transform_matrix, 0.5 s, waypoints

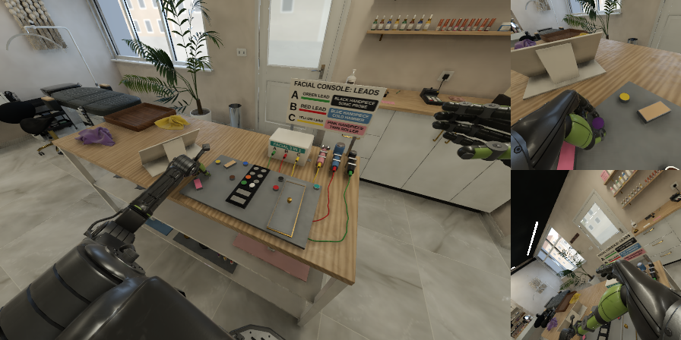R 430 -94 461, -2 99 -10, 99 3 10, 96, tips 15 -12 123, 21 106 124, 4 106 125, -13 107 122, -28 104 102. L 515 560 29, 47 -16 -87, -33 -94 0, 11, tips 16 -29 124, 15 -66 125, 7 -43 67, -10 -40 59, -21 -40 54. Base. Camera 95 43 571, 66 38 -65, 50 -87 0
right matrix: -0.106 0.994 -0.024 0.430 0.099 0.035 0.994 -0.094 0.989 0.103 -0.102 0.461; gripper: 0.096; thumb: 0.015 -0.012 0.123; index: 0.021 0.106 0.124; middle: 0.004 0.106 0.125; ring: -0.013 0.107 0.122; little: -0.028 0.104 0.102
left matrix: 0.822 -0.328 0.466 0.515 -0.285 -0.945 -0.163 0.560 0.493 0.001 -0.870 0.029; gripper: 0.011; thumb: 0.016 -0.029 0.124; index: 0.015 -0.066 0.125; middle: 0.007 -0.043 0.067; ring: -0.010 -0.040 0.059; little: -0.021 -0.040 0.054
base: 0.000 0.000 0.000

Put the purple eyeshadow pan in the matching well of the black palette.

right matrix: -0.107 0.994 -0.024 0.430 0.098 0.035 0.995 -0.094 0.989 0.104 -0.101 0.462
left matrix: 0.812 -0.355 0.464 0.530 -0.309 -0.935 -0.174 0.510 0.495 -0.002 -0.869 0.063; gripper: 0.000; thumb: 0.015 -0.032 0.123; index: 0.015 -0.062 0.124; middle: 0.007 -0.044 0.065; ring: -0.010 -0.043 0.057; little: -0.021 -0.041 0.052
